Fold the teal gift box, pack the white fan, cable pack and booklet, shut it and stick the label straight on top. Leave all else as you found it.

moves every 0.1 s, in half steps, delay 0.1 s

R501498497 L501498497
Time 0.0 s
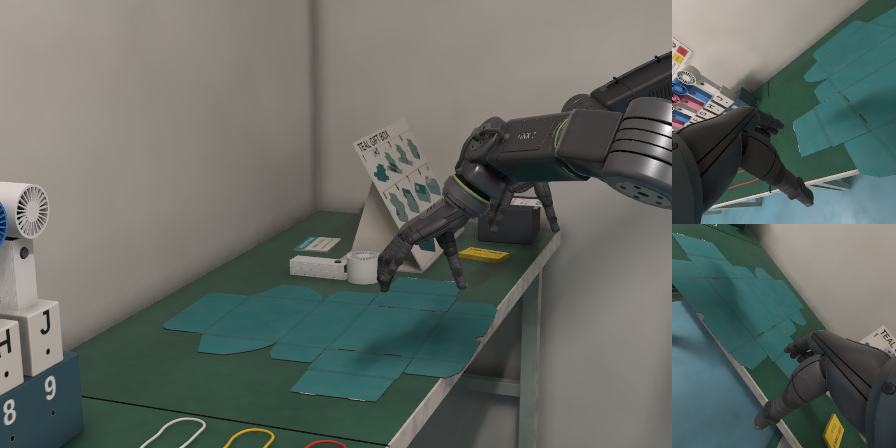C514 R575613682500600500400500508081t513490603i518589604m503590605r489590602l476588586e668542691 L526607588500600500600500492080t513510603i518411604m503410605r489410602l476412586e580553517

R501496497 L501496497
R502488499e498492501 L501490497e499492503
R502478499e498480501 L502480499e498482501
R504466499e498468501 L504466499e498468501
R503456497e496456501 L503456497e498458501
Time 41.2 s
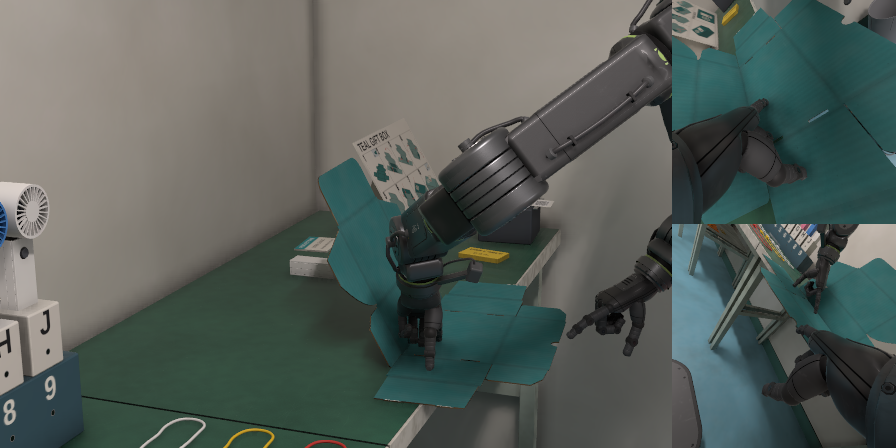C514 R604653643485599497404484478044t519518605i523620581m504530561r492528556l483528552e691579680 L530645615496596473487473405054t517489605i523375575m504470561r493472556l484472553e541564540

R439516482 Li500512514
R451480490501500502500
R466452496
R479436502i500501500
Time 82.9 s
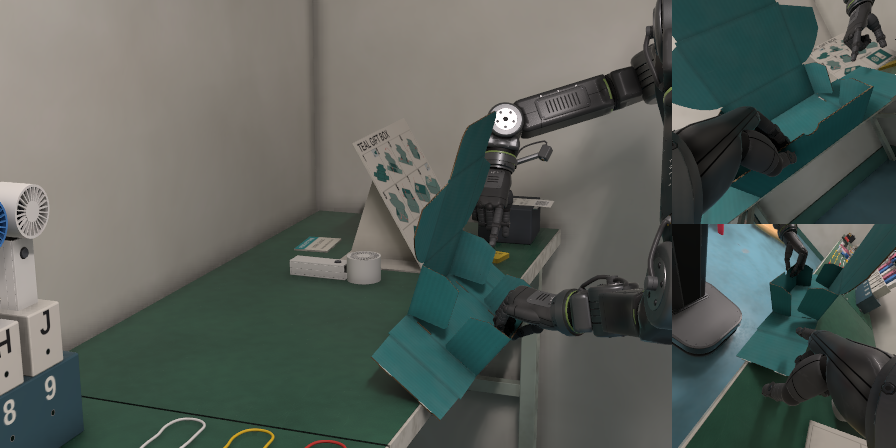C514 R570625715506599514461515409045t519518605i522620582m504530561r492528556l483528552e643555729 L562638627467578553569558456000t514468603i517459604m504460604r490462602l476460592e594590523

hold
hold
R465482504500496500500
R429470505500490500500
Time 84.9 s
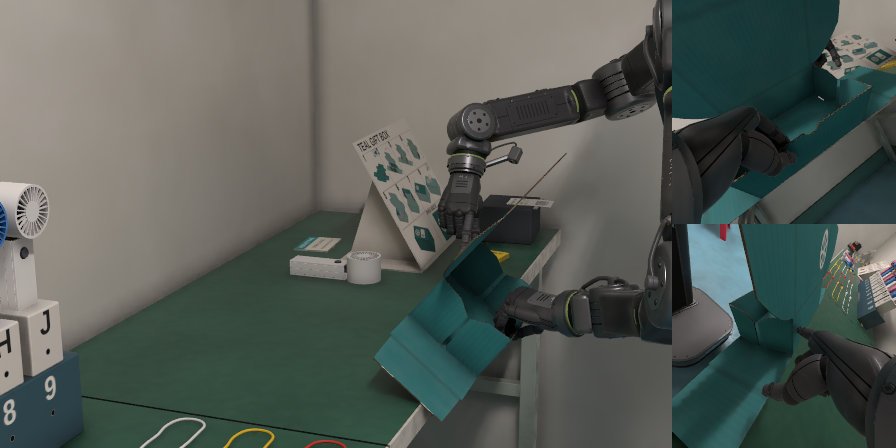C514 R553621689506599515468516407045t519518605i522622579m504530561r492528556l483528552e625561724 L562639627467578553569558456000t514468603i517459604m504460604r490462602l476460592e594590523

R534490620i500499502
R540492624i499496505
R532494595i499496504
hold
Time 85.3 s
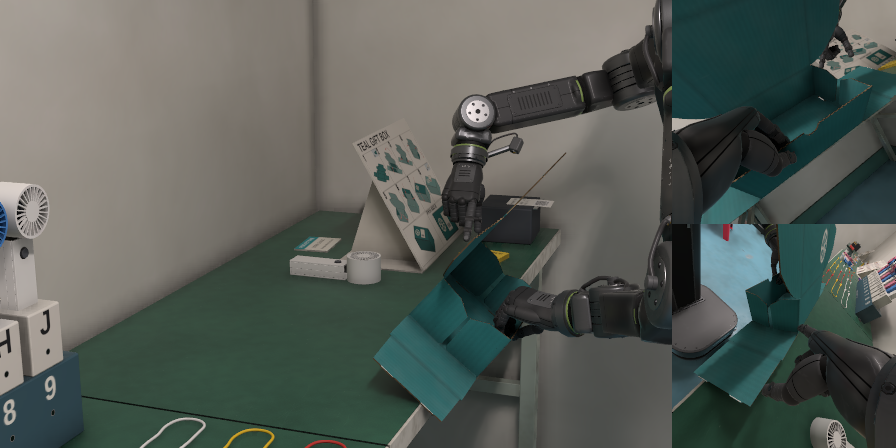C514 R557620706506599514468515407046t519518605i523623579m504530561r492528556l483528552e631557727 L562639627467578553569558456000t514468603i517459604m504460604r490462602l476460592e594590523

hold
hold
hold
hold
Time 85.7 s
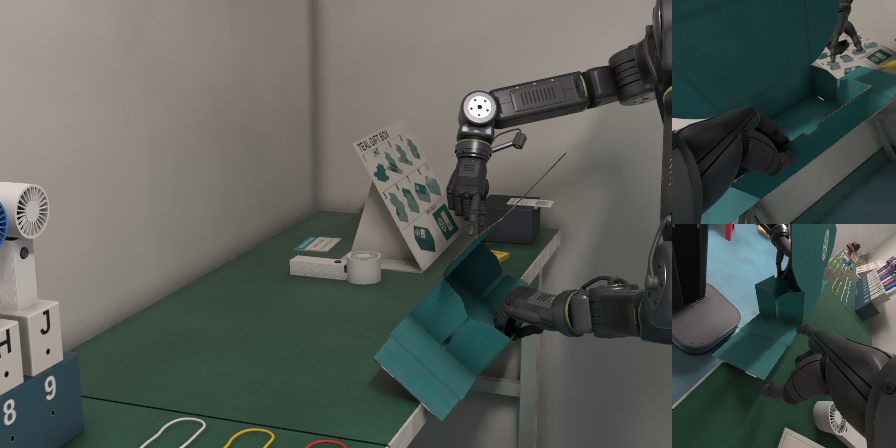C514 R559619713506599514468515407044t519518605i522620581m504530561r492528556l483528552e633555728 L562639627467578553569558456000t513468603i517459604m504460604r490462602l476460592e594590523

hold
hold
hold
R499498498
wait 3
R511510537503504501500
R520522576504508500500
R528532605506512498500e509492505
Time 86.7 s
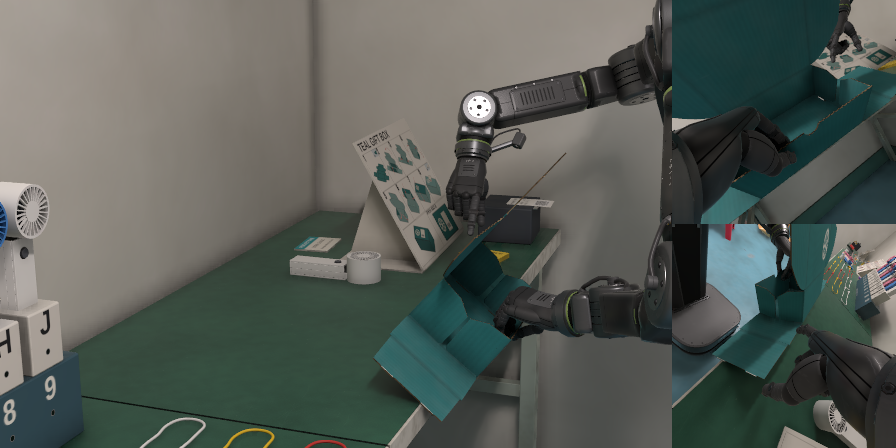C514 R559619714506599515467516407044t519518605i522620581m504530561r492528556l483528552e633555728 L562639627467578553569558456000t514468603i517459604m504460604r490462602l476460592e594590523

R526538612506512498500
R500556591504512498500
R478574558504512498500
R492584507 Lt502466479m501513491r501504498
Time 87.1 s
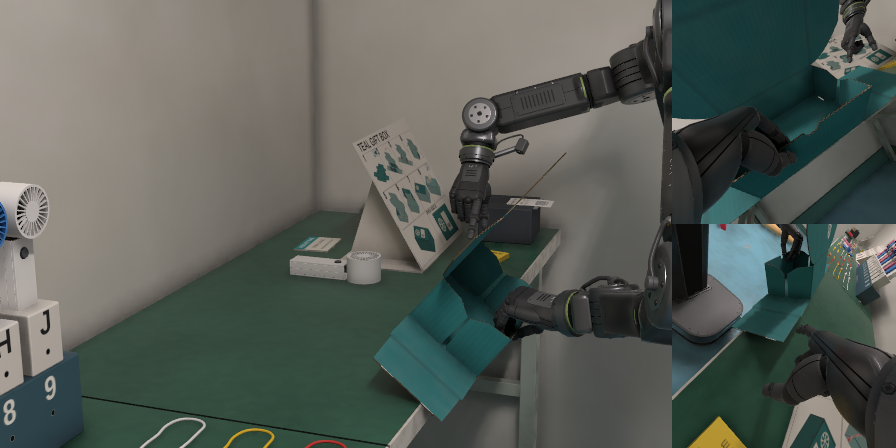C514 R562626731508598516462518409044t519518605i522620581m504530561r492528556l483528552e632556728 L562639627467578553569558456000t513468603i517459604m504460604r490462602l476460592e594591523

R525576466503504501500
R555536445496502506500
R573492440490500513500 Lm501511493
R577460439486500523500i500500501
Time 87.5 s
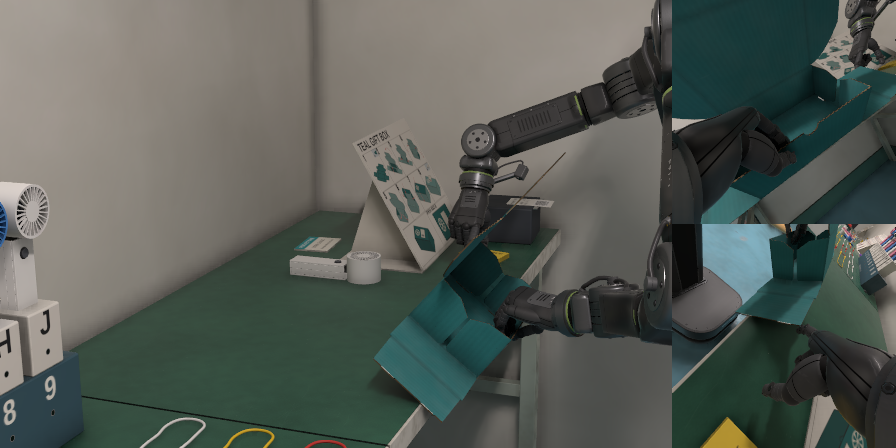C514 R563637729508598516458518411044t519518605i522620581m504530561r492528556l483528552e632561726 L562639627467578553569558456000t513468603i517459604m503460604r490462602l476460592e594591523

R577448434485498532500i501498504
R570448428485496538500i501496505 Lm501512492
R561454421489494541500i502498503
R550462417489494543500i502500499
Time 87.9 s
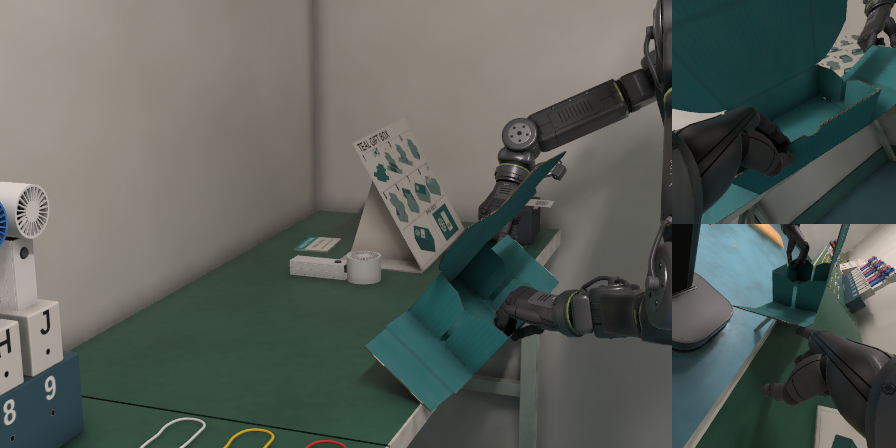C514 R575631720493599509457505410044t519518605i522618584m504530561r492528556l483528552e650553730 L562639627467578553568558456000t513468603i517459604m504460604r489461602l476460592e594590523

R542470412492494544500i502504495
R534474408493494546500i500505493
R525480408495492547500i499507491
R516488407497492546500i498506491
